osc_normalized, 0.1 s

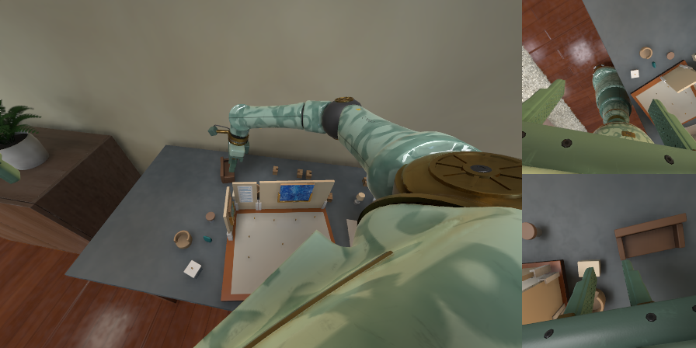R 555 -293 130, 14 23 -96, 84 -54 -1, 35. L 435 152 471, 0 0 -100, 0 -100 0, 110. Base. Head -41 49. Camera 101 -51 649, 50 -43 -75, -65 -76 0

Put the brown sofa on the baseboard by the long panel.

[0.040, 0.015, -0.069, 0.017, -0.017, 0.014, 0.37, 0.000, 0.000, 0.000, 0.000, 0.000, 0.000, -1.00, 0.000, 0.000, 0.000, 0.000, 0.000]
